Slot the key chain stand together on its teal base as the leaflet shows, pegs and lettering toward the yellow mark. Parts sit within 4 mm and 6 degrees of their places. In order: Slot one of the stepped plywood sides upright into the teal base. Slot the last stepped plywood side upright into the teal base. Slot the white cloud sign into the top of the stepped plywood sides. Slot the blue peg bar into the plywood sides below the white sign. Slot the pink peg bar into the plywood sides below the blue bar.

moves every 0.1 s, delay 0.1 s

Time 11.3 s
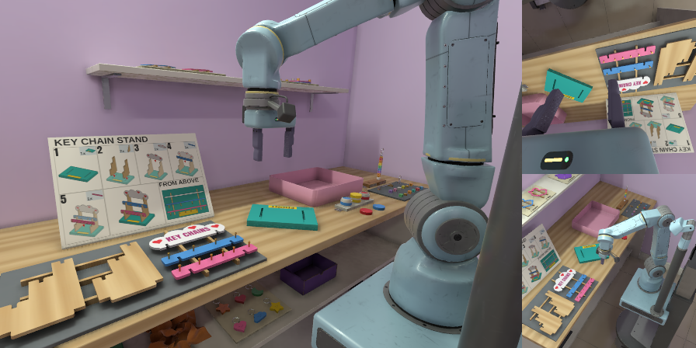C513 R501526391500600500423500437072e577450378

hold
R500497500
R500491500e500491500
R500483500e500482500
R500477500e500478500
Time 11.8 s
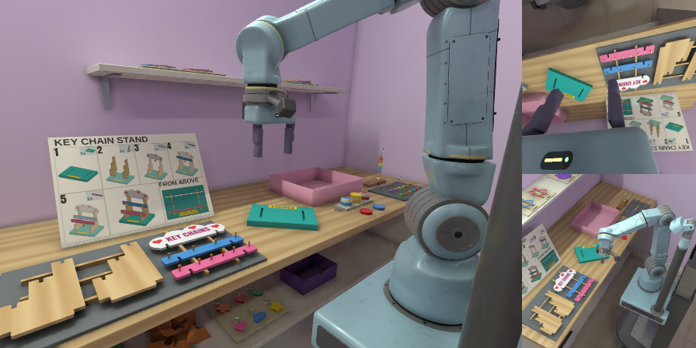C513 R501523391499600500423500437072e577449378

R500475500e501479500
R500477500e501479500
R500479500e500479500
R500480500e500479500
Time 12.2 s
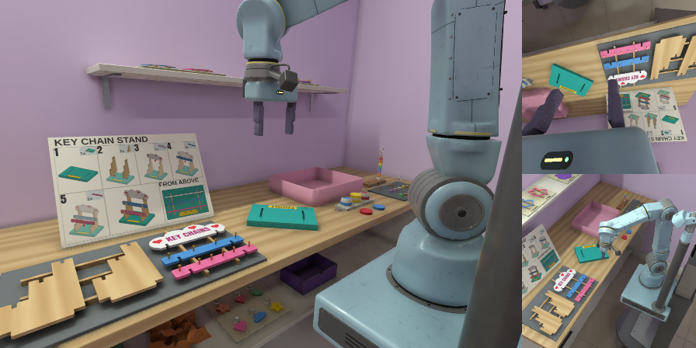C513 R501511391500600500423500437072e578437378

R500484500e499480500
R500492500e498486500
hold
hold
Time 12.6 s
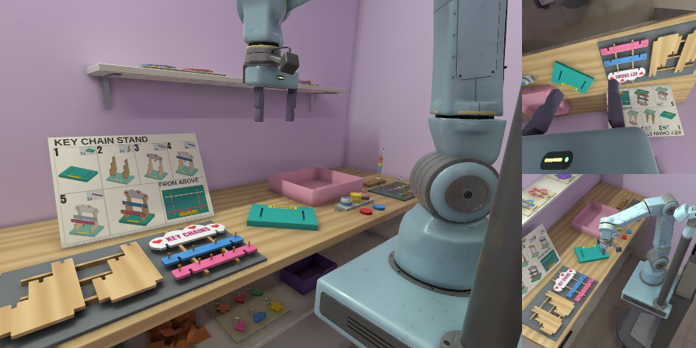C513 R501507391500600500423500437072e577431378

hold
hold
hold
B500506500
B500519500
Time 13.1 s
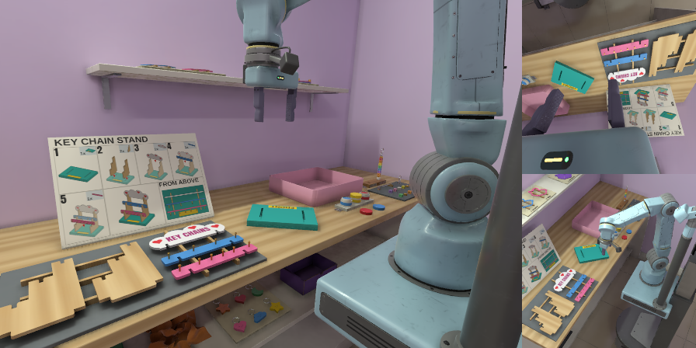C513 R501507391500600500423500437072e577431378

B500534500
B500546500
B500553500
B500554500
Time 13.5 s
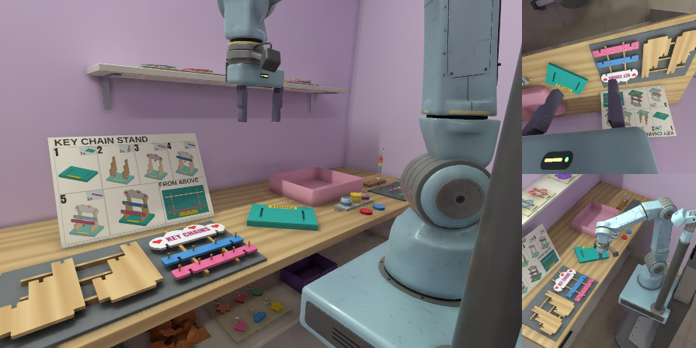C513 R489507381499600500423500437072e563431366

B500550500
B500541500
B500527500
B500513500
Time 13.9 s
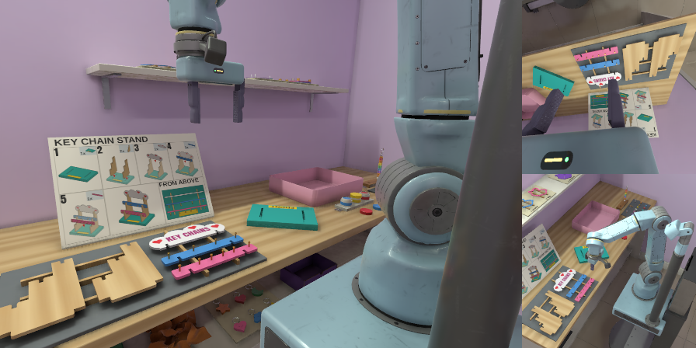C513 R473507367500600500423500437072e548431354

hold
hold
hold
hold
